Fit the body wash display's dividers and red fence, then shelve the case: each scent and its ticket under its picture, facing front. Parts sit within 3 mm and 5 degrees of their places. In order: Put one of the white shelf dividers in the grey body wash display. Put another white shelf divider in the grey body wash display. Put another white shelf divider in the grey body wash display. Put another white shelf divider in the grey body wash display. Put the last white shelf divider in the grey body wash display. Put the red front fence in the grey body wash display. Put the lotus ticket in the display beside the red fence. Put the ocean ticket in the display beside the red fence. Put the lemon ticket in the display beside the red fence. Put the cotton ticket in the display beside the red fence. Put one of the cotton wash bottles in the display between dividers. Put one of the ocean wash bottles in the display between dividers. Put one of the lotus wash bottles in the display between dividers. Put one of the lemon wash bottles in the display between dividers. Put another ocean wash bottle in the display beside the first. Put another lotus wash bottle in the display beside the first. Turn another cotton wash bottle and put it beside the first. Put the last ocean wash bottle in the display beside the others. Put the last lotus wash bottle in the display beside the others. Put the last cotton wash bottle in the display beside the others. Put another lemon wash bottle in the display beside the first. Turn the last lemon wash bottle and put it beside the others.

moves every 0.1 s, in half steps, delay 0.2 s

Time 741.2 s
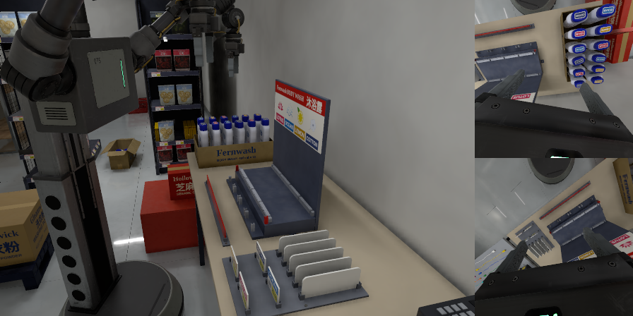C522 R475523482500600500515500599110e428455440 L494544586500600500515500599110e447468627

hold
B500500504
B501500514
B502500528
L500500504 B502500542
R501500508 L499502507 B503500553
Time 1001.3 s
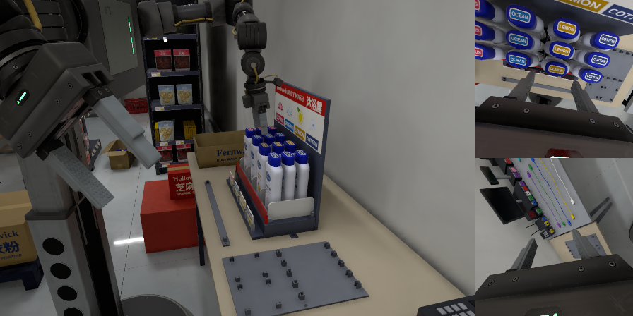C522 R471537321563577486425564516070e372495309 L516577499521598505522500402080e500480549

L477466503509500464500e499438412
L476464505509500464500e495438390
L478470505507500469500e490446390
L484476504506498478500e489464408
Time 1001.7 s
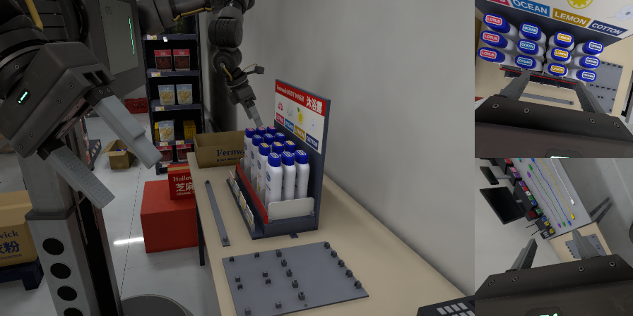C522 R471537321563577486425564516070e373495309 L511570500545588510522500402090e500468533

L493488503504498488500e491482439
L499496503502500495500
hold
hold
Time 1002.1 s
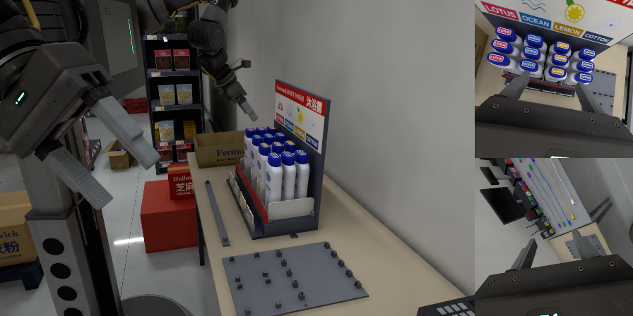C522 R471537320563577486425564517070e373495309 L509566500555583513522500403090e498463520

hold
hold
hold
hold
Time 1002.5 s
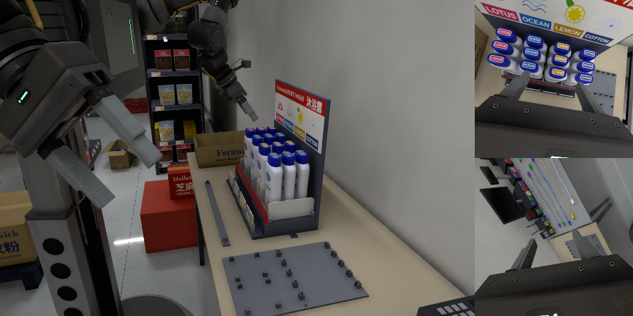C522 R471537321563577486425564516070e373495309 L509567501555583513522500402090e498463520

hold
hold
hold
hold
hold
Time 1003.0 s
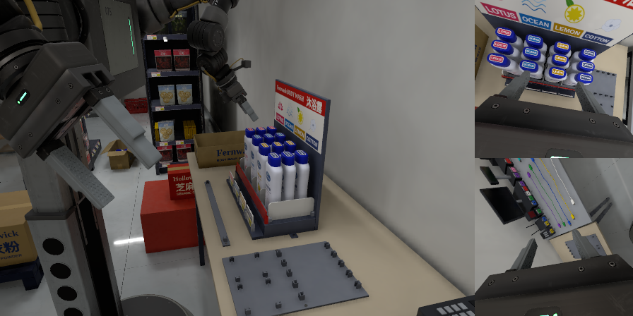C522 R471537321563577486425564516070e373495309 L509567500555583513522500402090e498463520

hold
hold
hold
hold
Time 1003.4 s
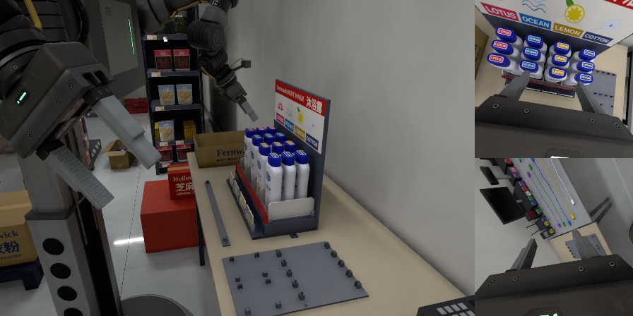C522 R471537321563577486425564516070e373495309 L509567500555583513522500402090e498463520

hold
hold
hold
hold
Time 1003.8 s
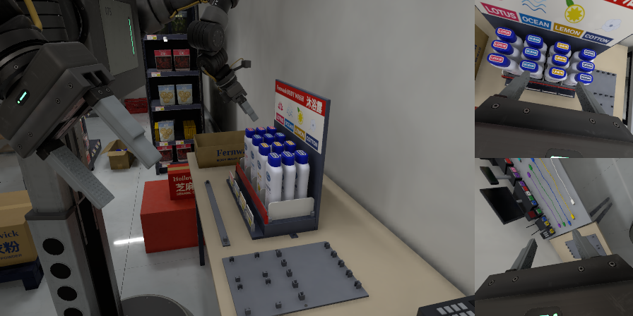C522 R471537321563577486425564516070e373495309 L509567500555583513522500402090e498463520

done
